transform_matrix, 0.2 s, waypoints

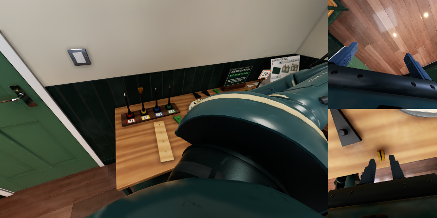R 89 -527 72, 1 0 -100, -57 -82 0, 32. L 291 439 285, 0 0 -100, -12 99 0, 110. Base. Head -53 40. Camera 80 -68 571, 46 -61 -64, -80 -60 0
right matrix: 0.819 -0.574 0.010 0.089 -0.574 -0.819 -0.004 -0.527 0.010 -0.003 -1.000 0.072; gripper: 0.032
left matrix: -0.993 -0.119 0.004 0.291 -0.119 0.993 0.004 0.439 -0.005 0.003 -1.000 0.285; gripper: 0.110
base: 0.000 0.000 0.000
head: -0.924 0.699

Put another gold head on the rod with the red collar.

right matrix: 0.819 -0.574 0.009 0.089 -0.574 -0.819 -0.002 -0.523 0.009 -0.003 -1.000 0.046
left matrix: -0.993 -0.119 0.004 0.291 -0.119 0.993 0.004 0.438 -0.004 0.003 -1.000 0.285
